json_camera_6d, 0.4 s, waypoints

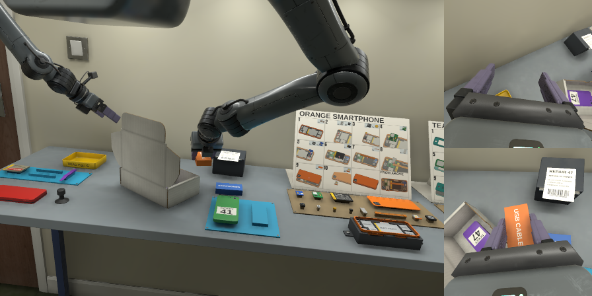R -66 24 1024, -19 45 87, 98 0 22, 49. L -430 -123 1150, 46 47 75, 74 25 -62, 94. Base. Camera 458, 7 -95 -31
{"right": {"position": [-0.066, 0.024, 1.024], "rotation": [-0.100, -0.893, 0.439, 0.976, -0.002, 0.218], "gripper": 0.049}, "left": {"position": [-0.430, -0.123, 1.150], "rotation": [0.483, -0.844, 0.232, 0.742, 0.255, -0.620], "gripper": 0.094}, "base": [0.000, 0.000, 0.000]}

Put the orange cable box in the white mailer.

{"right": {"position": [-0.165, 0.026, 0.996], "rotation": [-0.401, -0.868, 0.291, 0.763, -0.141, 0.631], "gripper": 0.047}, "left": {"position": [-0.430, -0.123, 1.150], "rotation": [0.483, -0.844, 0.232, 0.742, 0.255, -0.620], "gripper": 0.094}, "base": [0.000, 0.000, 0.000]}
